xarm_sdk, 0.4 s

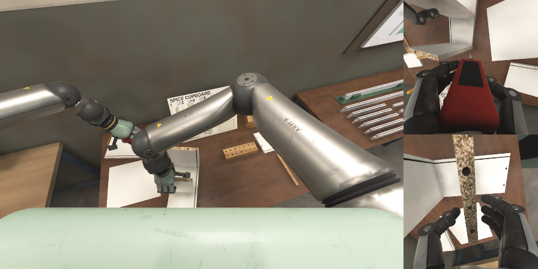R 299 140 209, 1 0 -100, -100 6 -1, 39, tips 0 -29 145, 23 28 147, 0 28 147, -23 28 147. L 452 279 273, -1 -42 -91, 4 91 -42, 35, tips 0 24 144, 23 -28 147, 0 -29 146, -23 12 137. Base. Head 0 57. Camera 126 4 854, 54 0 -84, 0 -100 0
right.set_servo_cartesian([299.1, 139.6, 209.4, -179.6, 0.0, -93.6])
right.set_gripper_position(266)
right.move_thumb(0.0, -29.4, 144.7)
right.move_index(23.0, 27.9, 146.8)
right.move_middle(0.0, 27.7, 146.5)
right.move_ring(-23.0, 28.0, 146.5)
left.set_servo_cartesian([452.5, 279.1, 272.6, -155.4, 0.3, 177.5])
left.set_gripper_position(237)
left.move_thumb(0.0, 24.2, 143.5)
left.move_index(23.0, -27.7, 146.6)
left.move_middle(0.0, -28.7, 146.3)
left.move_ring(-23.0, 12.0, 137.0)
base.move(0.0, 0.0, 0.0)
head.move(0.0, 57.3)

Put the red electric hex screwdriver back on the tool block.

right.set_servo_cartesian([304.1, 128.6, 291.5, -179.6, 0.0, -93.6])
right.set_gripper_position(267)
right.move_thumb(0.0, -29.7, 144.5)
right.move_index(23.0, 28.3, 146.9)
right.move_middle(0.0, 28.3, 146.7)
right.move_ring(-23.0, 28.3, 146.6)
left.set_servo_cartesian([470.5, 250.0, 362.5, -155.5, 0.2, 177.5])
left.set_gripper_position(138)
left.move_thumb(0.0, -12.7, 122.6)
left.move_index(23.0, -1.4, 138.2)
left.move_middle(0.0, -0.5, 137.5)
left.move_ring(-23.0, 12.1, 137.0)
